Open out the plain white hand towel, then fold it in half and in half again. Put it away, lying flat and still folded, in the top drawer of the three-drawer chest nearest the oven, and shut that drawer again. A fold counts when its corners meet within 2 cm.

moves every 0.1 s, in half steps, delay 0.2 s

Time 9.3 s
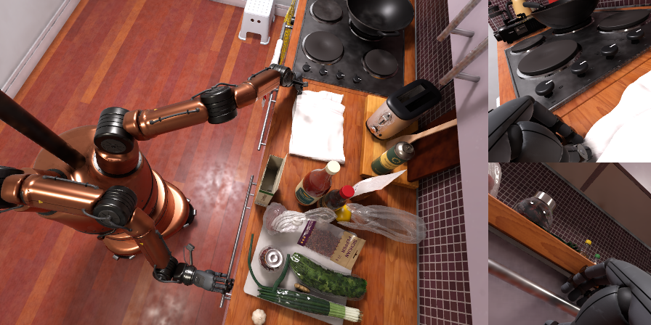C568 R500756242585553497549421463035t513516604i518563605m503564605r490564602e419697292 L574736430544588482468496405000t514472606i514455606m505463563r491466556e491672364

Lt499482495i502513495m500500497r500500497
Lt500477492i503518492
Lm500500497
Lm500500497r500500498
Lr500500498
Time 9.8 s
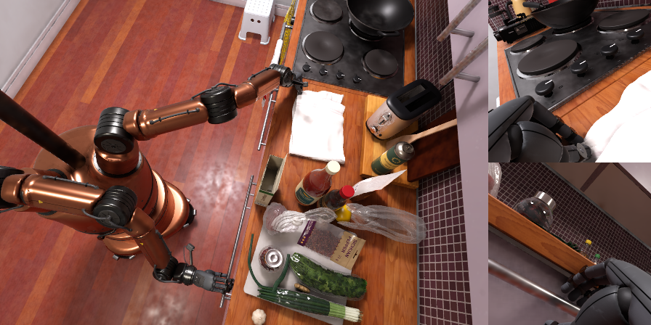C568 R500756242585553498549421463035t513516604i518563605m503564605r490564602e419697292 L574736429544588482468496405000t514471605i514457606m505463561r491466554e491672364

Lm500500497r500500498
Lr500500498
Re499488479 Lm500500498r500500498
R502500500e496480462 Lm500500498r500499498
Re492474453 Lm500500498r500499498
R502498500500500500500e490476453 Lr500499498
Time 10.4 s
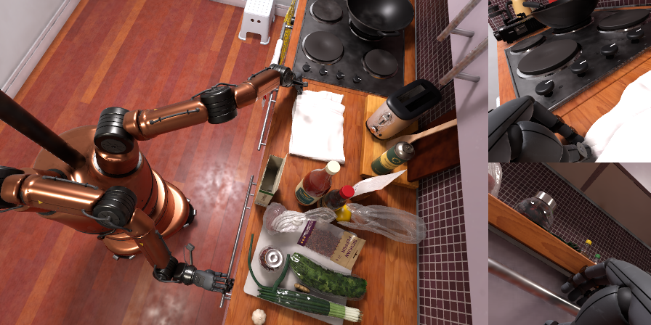C568 R500756242585553497549421463035t513516604i518563605m503564605r490564602e419696290 L574736430543588482468496405000t515470605i515457606m505463556r491466550e491672364

Re489482450 Lm500499499
Re490488463 Lm500499499r500499499
hold
R500500502500500500500
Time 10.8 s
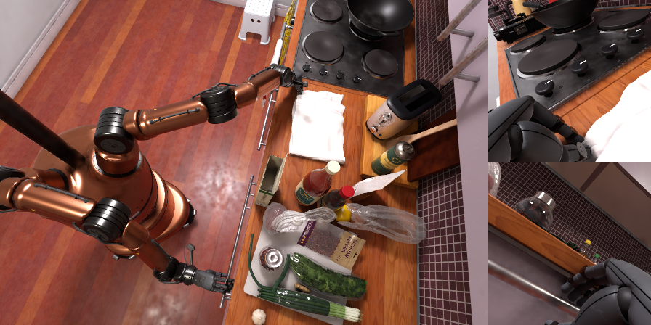C568 R500757242585553497548421462035t513516604i518563605m503564605r490564602e417691280 L574736429543588482468496405000t515470605i515457606m505463554r491465547e491671364

hold
hold
hold
Rt500502500i500498500m500498500r500497500 L500492500
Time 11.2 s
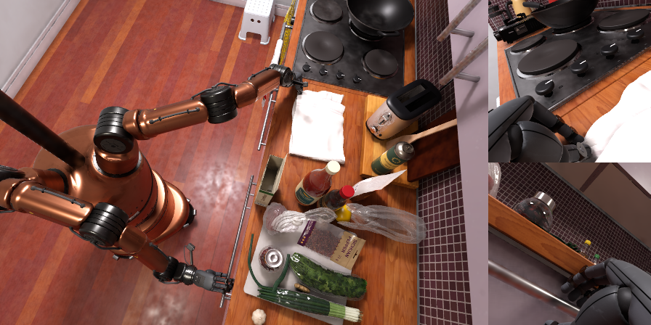C568 R500756242585553497548421462035t513516604i518563605m503564605r490564602e417691278 L574736429543588482468496405000t515470605i515457606m505462553r491464547e491671364

Rt500504500i500496500m500495500r500495500 L500478500
Ri500496500r500495500 L500462498
Rt500504500i500496500m500495500r500494500 L499448494502504500500
Rt500503500i500496500m500495500r500494500 L502438484502512500500
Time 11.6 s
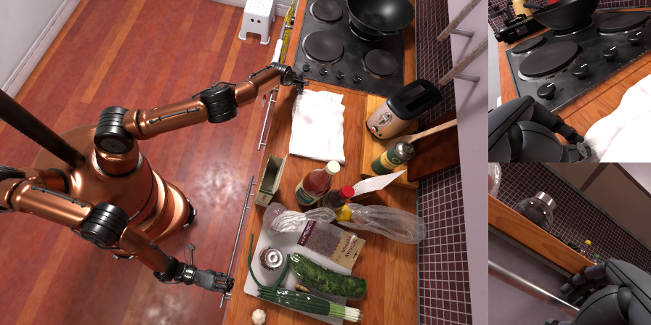C568 R500756242585553497548421462030t513518604i518561605m503561605r490561602e417691278 L574734430543588482468496405000t515470605i515457606m505462553r491464547e491670363

Rt500503500i500496500m500495500r500494500 L505432479502518500500
Rt500503500i500496500m500495500r500494500 L506430475502522500500e487462495
Rt500503500i500496500m500495500r500494500 L506428475502522500500e487466495
Rt500503500i500496500m500495500r500500499 L506428475503522503500e486468499
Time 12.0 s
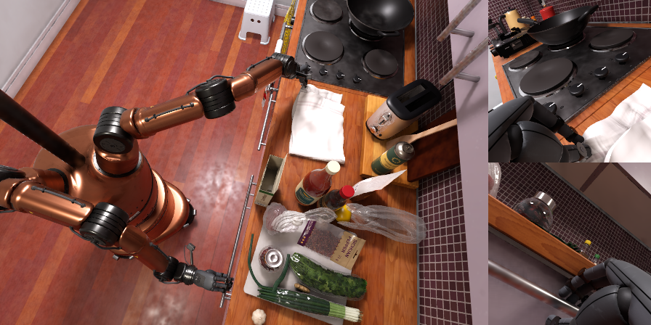C568 R500756242585553497548421462022t513521604i518556605m503555605r490554602e417691278 L574722426542589480461497408000t515470605i515457606m505462553r491464547e489662362

Rt500499500i500496500m500495500 L504428474503522503500
R498500500i500496500m500495500r500501499 L502430472502522500500
Ri500496500m500499500 L502428472502522500500
R489500502i500496500 L500428471502520500500
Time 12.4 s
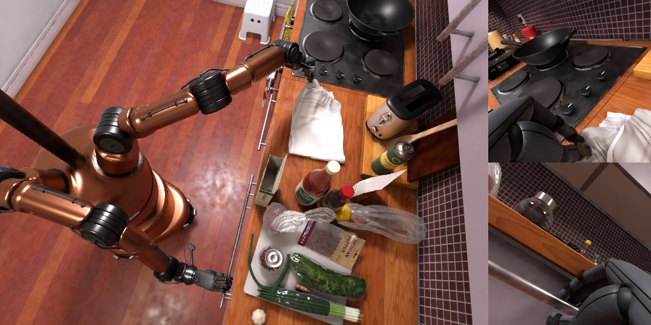C568 R500756242585553497548421462014t513523604i518551605m503549606r489554602e417691278 L576705420536590475445499417000t515470605i515457606m505462553r491464547e486655362

R474500506i500495500 L498430471504520501500
R450498511502500500500t500504499i500498499m500497498 L495432470506520499500
R424500517t501517495i499490495m500491496r501496498 L491430469511520498500
R405500521502500500500t503529488i499481491m501486494r501493498 L487428468513520497500
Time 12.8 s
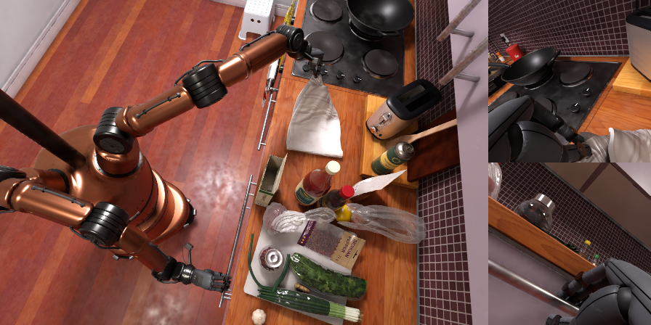C568 R498756243585553498548421462016t513522604i518550607m503552607r489557603e417690278 L576690413531591472432500426000t515470605i515457606m505462553r491464547e482648362

R402500523504500501500t505533482i499478489m501485493r501493498 L487430468513518497500
R405498521504500499500m501488494 L488434464513518497500
R407494522504500499500t505526486i496483491m500492496 L484436463515518497500
R405492519504500499500t506526484i498482490r500497499 L481434465515518497500
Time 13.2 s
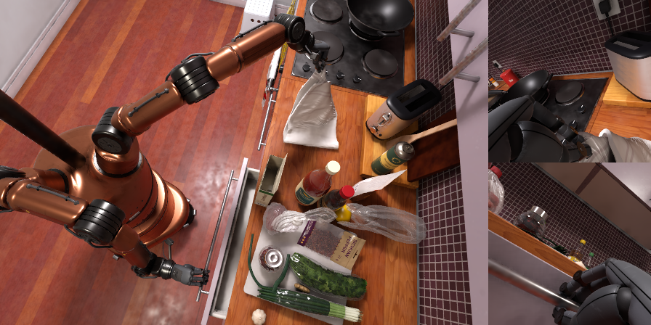C568 R479757247584554499549423460000t512534601i519543603m504542603r490550601e417683279 L574675406529593476423508437000t515470605i515457606m505462553r491464547e477640359

R405492519t507527484 L481432467515518497500
R405492519502498499500t507529483i498480490m501493497e499502494 L481434465513518497500e473470485
R408492518504498499500e499508494 L481436467513518497500e473474485
R423492515 L484448472511514496500
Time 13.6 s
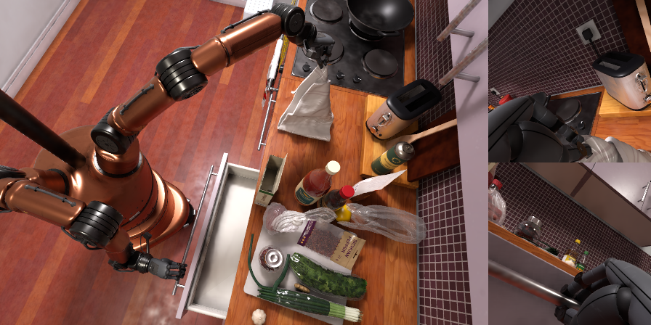C568 R459757252584554500549424458000t511535601i518543603m503541603r490548600e416681277 L570661398528594483415516450000t516470605i515457606m505462553r491464547e471631356

R438496512502500499500t508530481i498479488m501493497e489506469 L488458479509510498500
R447496508502500499500e455492401 L490464481507510497500
R445494508e425488362 L490466481509510498500
R427492512502500499500e404502357 L487462478509510498500
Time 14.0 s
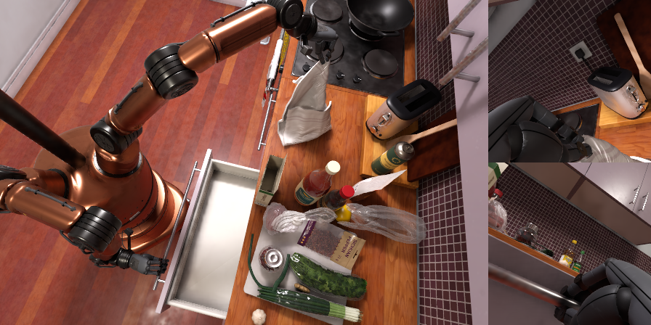C568 R445757256584554502549425457000t511534601i518542604m504541603r490548600e415683274 L568652393528595487411521459000t516470605i515457606m505462553r491464547e466627354

R414492515502498499500t508531481m499493496r500498500e396518373 L490464481507510497500
R421490513502498499500e407520405 L492478490
R440490509e432514439
R469492501t510532480i498480489m502496498r500498500e464506471
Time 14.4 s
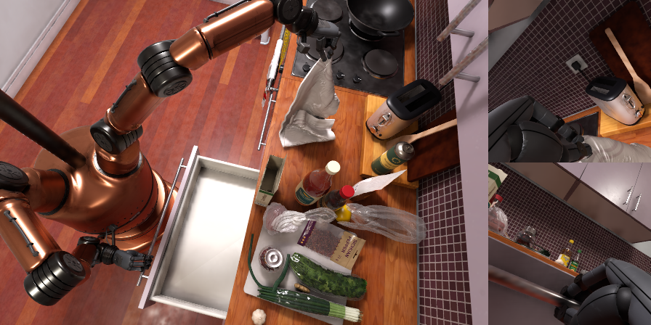C568 R429757260584554504550426455000t511534602i518542604m502540604r490547601e397684246 L566644389529595491409525468000t516470605i515457606m505462553r491464547e463624354

hold
L500498502
Rt510533479i498481489r500497499
R499492498
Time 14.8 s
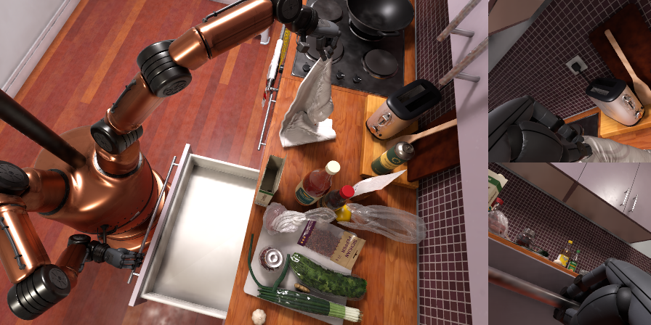C568 R423757261584554504550426455000t511533602i518541604m503539604r490546601e388687238 L566643388529595491409525468000t516470605i515457606m505462553r491464547e462624354

hold
hold
L496498501
hold
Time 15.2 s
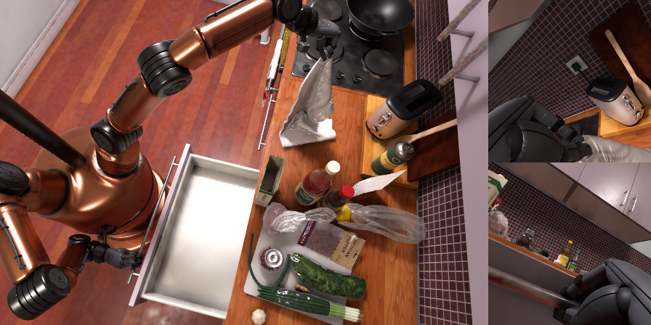C568 R423757261584554504550426455000t511533602i518541604m504539604r490545601e388687238 L566643388529595491409525468000t516470605i515457606m505462553r491464547e463624354

hold
hold
Rt510533479m500497499
hold
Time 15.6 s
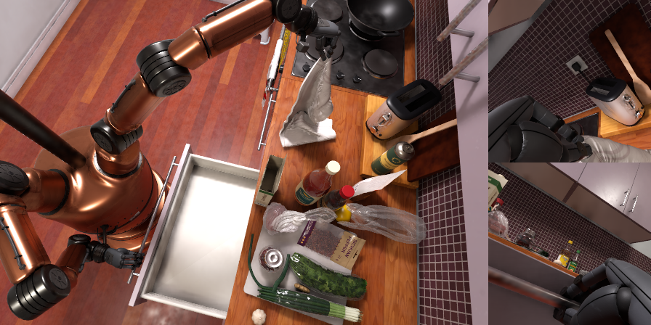C568 R423757261584554504550426455000t511533602i518541604m504539604r490545601e388687238 L566643389529595491409525468000t516470605i515457606m505462553r491464547e462624354

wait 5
Rt511533479r501497499
hold
Rt508523488i499487493m500498499r500498499 L492496500502502500500
Rt502506498i500497499m500499500r499500500 L476492499504510501500
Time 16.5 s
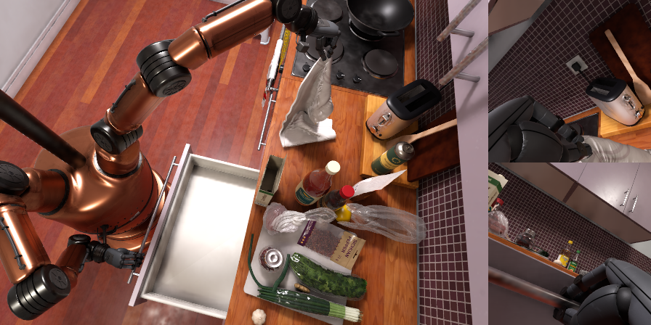C568 R423757261584554504550426455000t511533602i518541604m504540604r490545601e388687238 L566643389529595491409525468000t516470605i515457606m505462553r491464547e462624354

Rt500499500i500501500m500502500r499502500 L458488496506520501500
Rt500498500i501504500m500504500r500504500 L438486494508526502500
Rt501496499i500509500m500510500r500507500 L428486492507530504500
Rt502482501i500522501m500524501r500518501 L432490491507532504500
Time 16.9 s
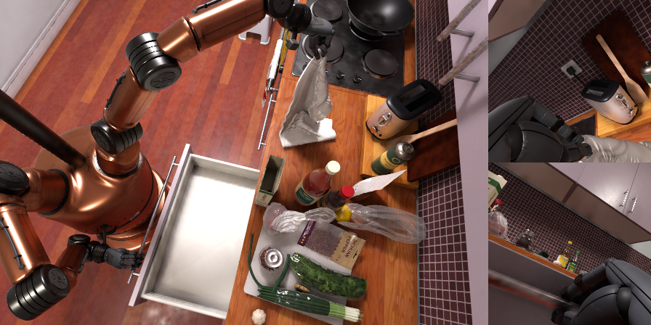C568 R423757261584553504549426455000t511529603i518542604m503541604r489546601e388687238 L560642388528596492406525478000t516470605i515457606m505462553r491464547e457621356

Rt502476500i500522501m500520501 L438490492507530504500
Rt501482500m500515500r500512501 L434486493510530502500
R499500498t500496500m500507500r500507500 L428484490512532503500
R486492497t500503501i500503500m500504500e486496491 L428482483512536503500
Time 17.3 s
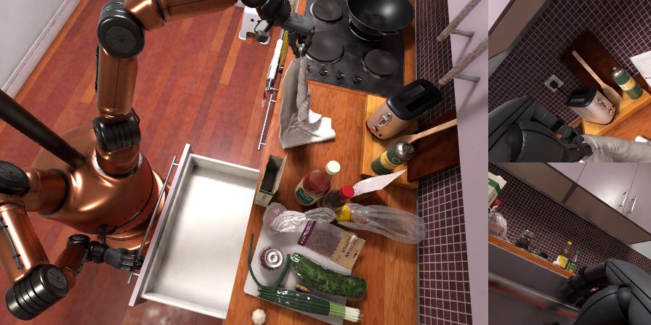C568 R423756261584553504549426455040t513510604i518563605m503562605r489563602e388686238 L545639386524597491403524502000t516470605i515457606m505462553r491464547e439616374

R474482498e473490482 L429482479510536502500
R472466498505498503500e455466473 L432482474506536501500
R477452493512494509500e435430469 L437482469504536499500
R490442490520490513500e431394478 L440484466502536499500
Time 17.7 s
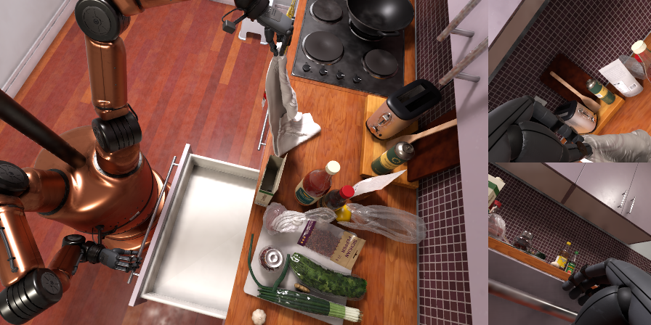C568 R419754260584554505550426454045t512510605i518568605m503567605r489568602e385685236 L530636382521598493407522529000t516470605i515457606m505462553r491464547e426618385

R505436487525486516500e447372506 L443484462501536496500
R520430486527484518500 L446486457501536496500
R531422482525482518500 L449486453501538496500
R540416476523482518500 L449484453500538498500
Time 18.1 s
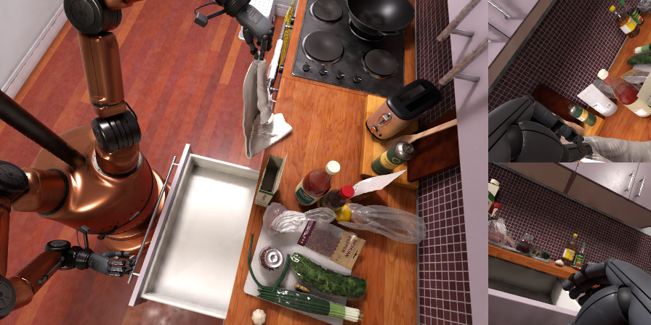C568 R418741258577560520561440448044t513511605i518568605m503567605r489568602e372664233 L517632374521597490418523553000t517470605i515457606m505462553r491464547e418620392

R548412472519482517500 L447482453500536498500
R554410471517482514500 L447482453501536496500t498479492
R556410470517482514500e461430561 L449484453501536496500
R556412470517484514500e472450549 L451484454501536496500
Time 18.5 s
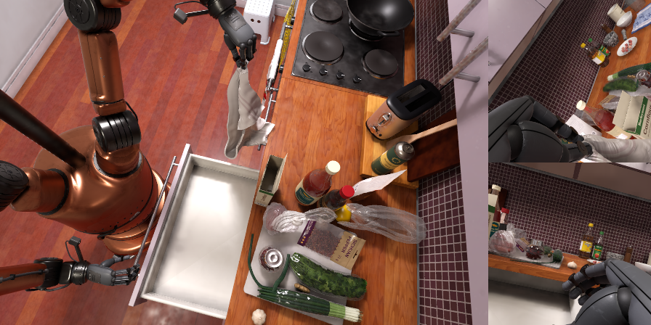C568 R427723254565565540574456449044t513511605i518568605m503567605r489568602e362635246 L505629364520597485437524574000t517469605i515457606m505462553r491464547e415624397

R556412470517484514500e480468534 L452484452501536496500
R556412472517484514500e492480525 L452484452501536496500
R557412474517484514500e508488518 L454486450501538496500
R556412480517482514500e517494514 L460486452501538496500
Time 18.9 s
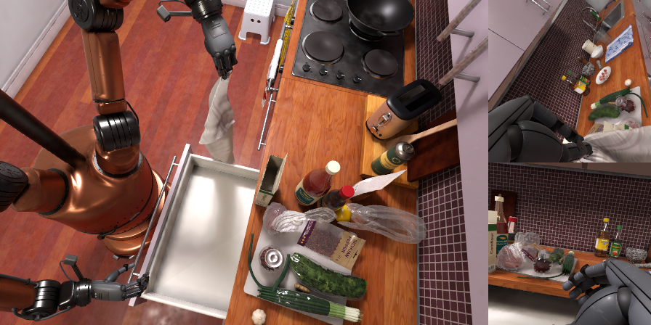C568 R439704247552565556584471455044t513511605i518568605m503567605r489568602e356624257 L494626353519596481460525588000t517469605i515456606m505462553r491464547e415626400

R550414487516482512500e524500512 L464488451501536496500
R545418494512484509500 L468490454499536496500
R541420501509486506500 L471490456497536493500
R540422505507486506500 L477492458497536493500
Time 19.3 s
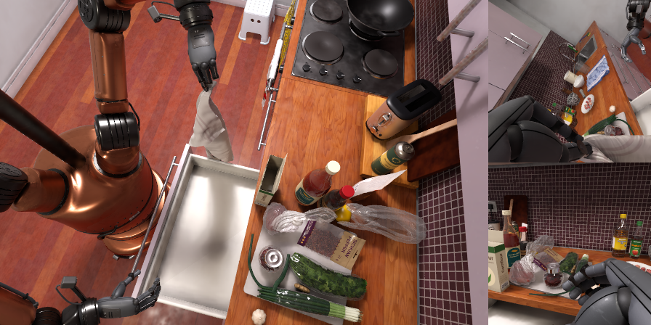C568 R450685244538562569592484464044t513511605i518568605m503567605r489568602e359622260 L486623342516596477487525596000t517469605i515456606m505462553r491464547e419627401

R537424507507484506500e539508509 L479494456499536494500
R537424507509484506500 L484494455498534491500
R537424509507484506500 L486494454498534491500
R531432507505488505500 L484494455499536494500
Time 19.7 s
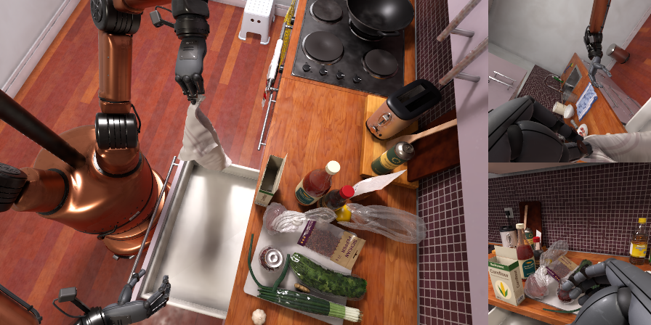C568 R459668245526560576596490474044t513511605i518568605m503567605r489568602e366623262 L480622332514595472515526595000t517469605i515456606m505462553r491464547e427627400

R525446506505490503500 L484494453499536494500
R516468504504494501500 L484494453498536491500
R506488499 L486494454498536491500
R500496500 L484494455496536493500
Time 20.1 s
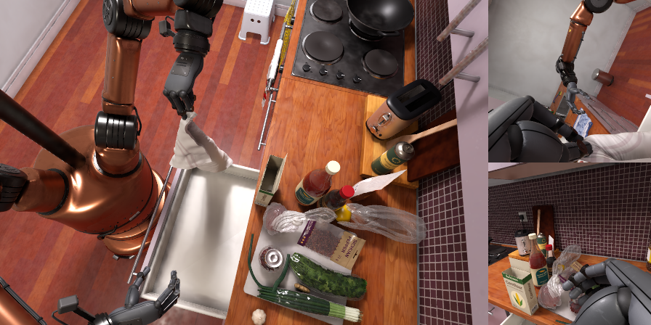C568 R464655246517558580598495482044t513511605i518568605m503567605r489568602e374628262 L477621323511594468538526589000t517469605i515456606m505462553r491464547e435626396

L484494455495536495500
L486496456495534495500
L486496454493534494500
L486494454493536494500
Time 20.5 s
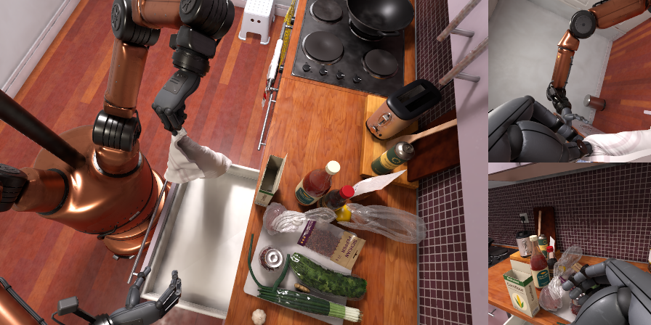C568 R465654247517557580598495483044t513511605i518568605m503567605r489568602e375628262 L474619312506592462564525572000t517469605i515456606m505462553r491464547e442624389

L486494454493536496500
L486496454495536497500
L486496454493536494500
L486494454493534494500
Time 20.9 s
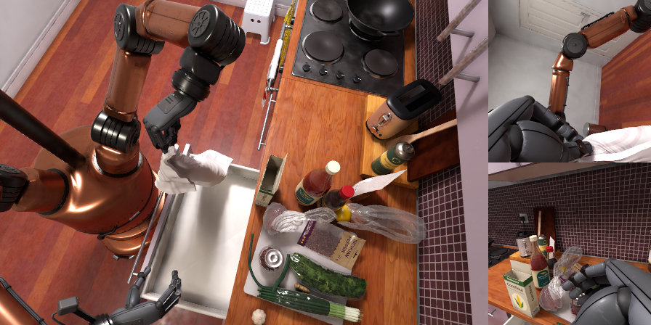C568 R465654247517557580598494483044t513511605i518568605m503567605r489568602e375628262 L471618303500590457580526554000t518468605i514456606m505462553r491464547e446620378

L486494456493534494500i503519491
L487494460495530495500
L489494469495524497500e481484424
L494498482497514497500e495496458
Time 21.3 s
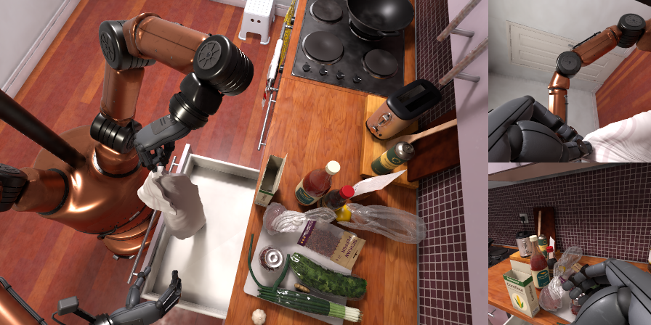C568 R465654247517557580598494483044t513511605i518568605m503567605r489568602e375628262 L467617292490588454593524526000t517468605i514456606m505462553r491464547e445615361

Le501500486
hold
hold
hold
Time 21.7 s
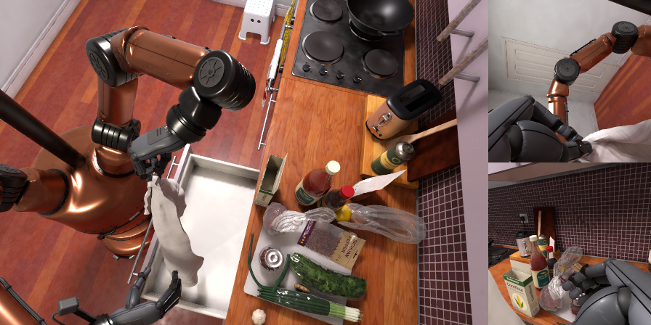C568 R465654246517557580598494483044t513511605i518568605m503567605r489568602e375629262 L466617288488587453596523518000t517468605i514456606m505462553r491464547e442613351

hold
hold
hold
hold
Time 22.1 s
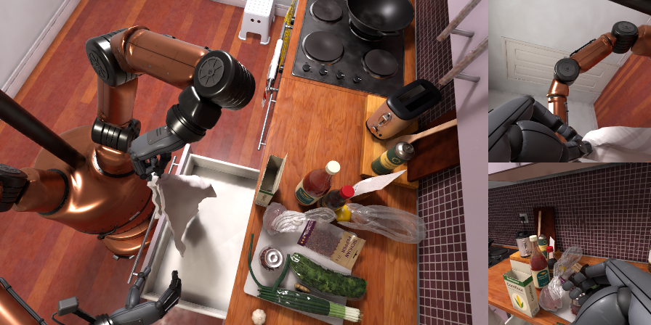C568 R465654246517557580598494483044t513511605i518568605m503567605r489568602e375629262 L466617288488587453596523518000t517468605i514456606m505462553r491464547e442613351

hold
hold
hold
hold
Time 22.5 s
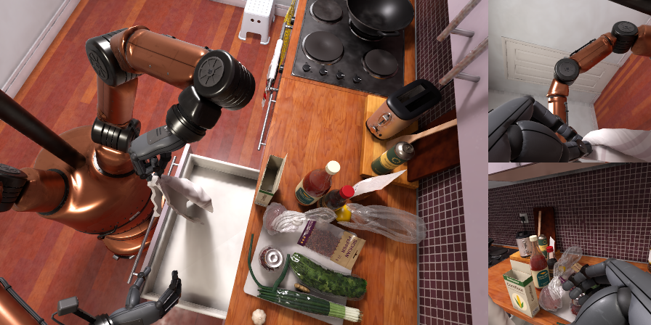C568 R465654246517557580598494483044t513511605i518568605m503567605r489568602e375629262 L466617288488588453596523518000t517468605i514456606m505462553r491464547e442613351

hold
hold
hold
hold
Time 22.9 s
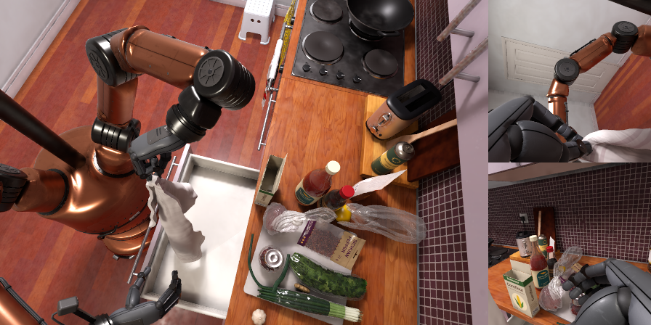C568 R465654246517557580598494483044t513511605i518568605m503567605r489568602e375629262 L466617288488588453596523518000t517468605i514456606m505462553r491464547e442613351

hold
hold
hold
hold
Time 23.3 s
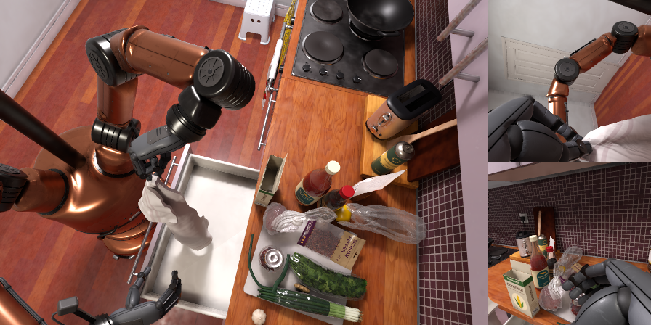C568 R465654246517557580598494483044t513511605i518568605m503567605r489568602e375629262 L466617288488588453596523518000t517468605i514456606m505462553r491464547e442613351

hold
hold
hold
hold
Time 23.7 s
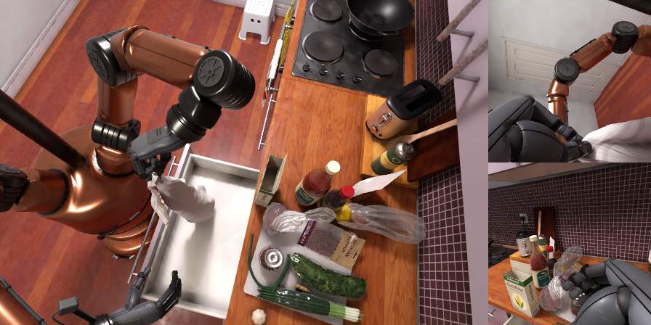C568 R465654246517557580598494483044t513511605i518568605m503567605r489568602e375629262 L466617288488588453596523518000t517468605i514456606m505462553r491464547e442613351

hold
hold
hold
hold
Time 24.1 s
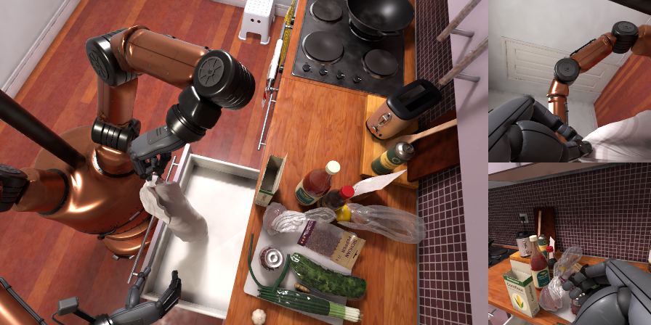C568 R465654246517557580598494483044t513511605i518568605m503567605r489568602e375629262 L466617288488588453596523518000t517468605i514456606m505462553r491464547e442613351

hold
hold
hold
hold
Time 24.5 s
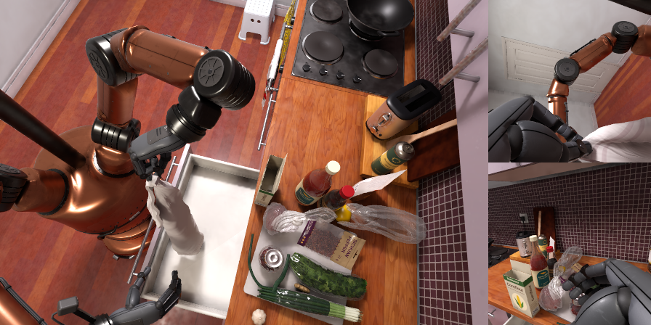C568 R465654246517557580598494483044t513511605i518568605m503567605r489568602e375629262 L466617288488588453596523518000t517468605i514456606m505462553r491464547e442613351

hold
hold
hold
hold
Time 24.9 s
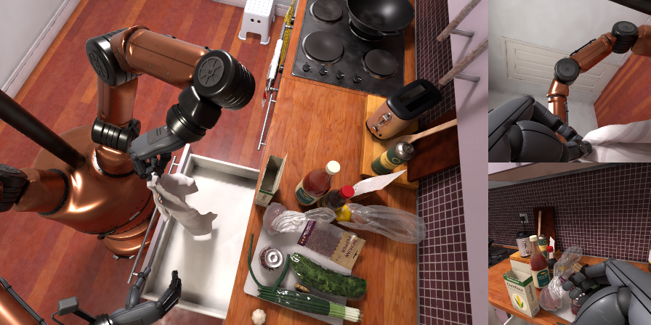C568 R465654246517557580598494483044t513511605i518568605m503567605r489568602e375629262 L466617288488588453596523518000t517468605i514456606m505462553r491464547e442613351

hold
hold
hold
hold
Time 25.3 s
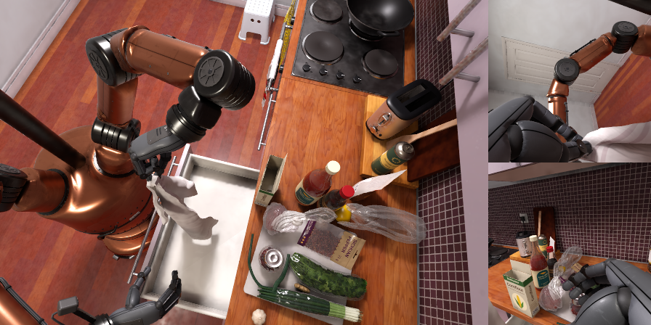C568 R465654246517557580598494483044t513511605i518568605m503567605r489568602e375629262 L466617288488588453596523518000t517468605i514456606m505462553r491464547e442613351

hold
hold
hold
hold
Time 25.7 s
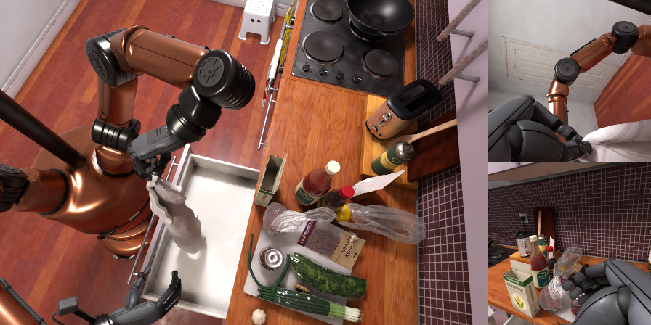C568 R465654246517557580598494483044t513511605i518568605m503567605r489568602e375629262 L466617288488588453596523518000t517468605i514456606m505462553r491464547e442613351

hold
hold
hold
hold
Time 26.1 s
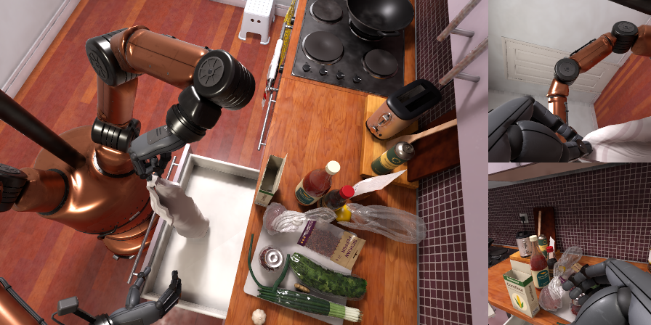C568 R465654246517557580598494483044t513511605i518568605m503567605r489568602e375629262 L466617288488588453596523518000t517468605i514456606m505462553r491464547e442613351

hold
hold
hold
hold
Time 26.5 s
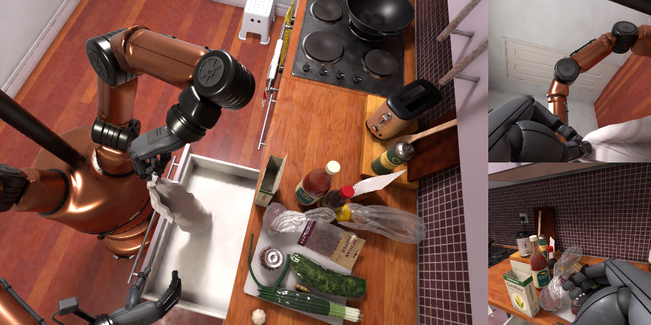C568 R465654246517557580598494483044t513511605i518568605m503567605r489568602e375629262 L466617288488588453596523518000t517468605i514456606m505462553r491464547e442613351

hold
hold
hold
hold
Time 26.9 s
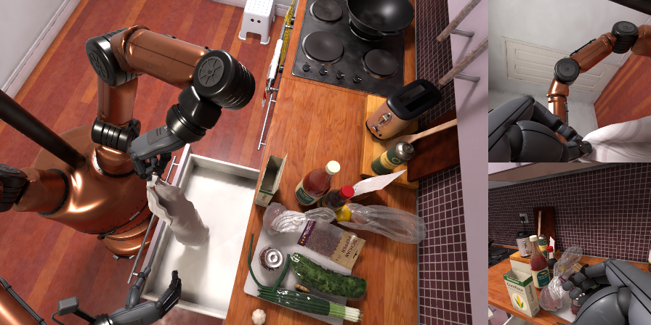C568 R465654246517557580598494483044t513511605i518568605m503567605r489568602e375629262 L466617288488588453596523518000t517468605i514456606m505462553r491464547e442613351

hold
hold
hold
hold
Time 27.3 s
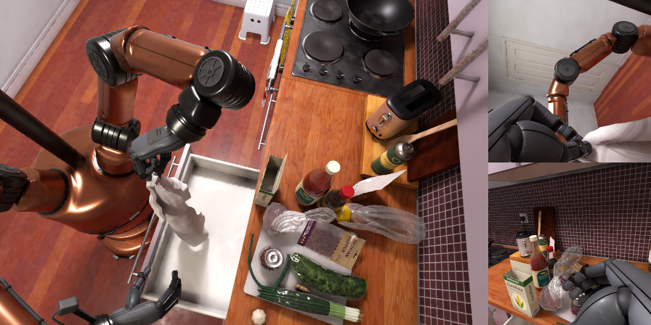C568 R465654246517557580598494483044t513511605i518568605m503567605r489568602e375629262 L466617288488588453596523518000t517468605i514456606m505462553r491464547e442613351

hold
hold
hold
hold
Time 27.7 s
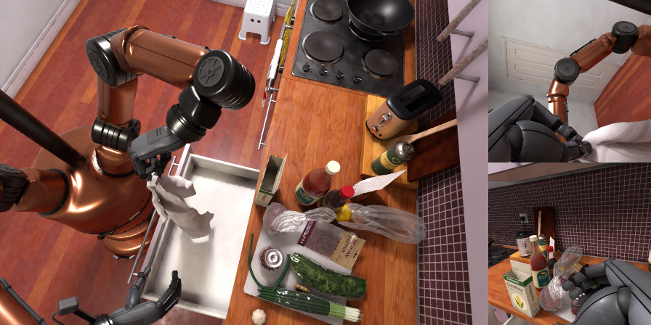C568 R465654246517557580598494483044t513511605i518568605m503567605r489568602e375629262 L466617288488588453596523518000t517468605i514456606m505462553r491464547e442613351

hold
hold
hold
hold
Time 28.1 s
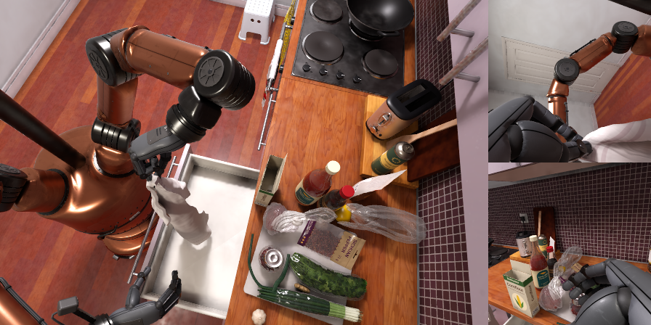C568 R465654246517557580598494483044t513511605i518568605m503567605r489568602e375629262 L466617288488588453596523518000t517468605i514456606m505462553r491464547e442613351

hold
hold
hold
hold
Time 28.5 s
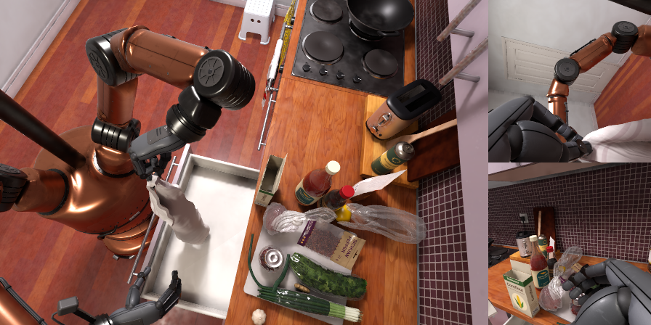C568 R465654246517557580598494483044t513511605i518568605m503567605r489568602e375629262 L466617288488588453596523518000t517468605i514456606m505462553r491464547e442613351

hold
hold
hold
hold
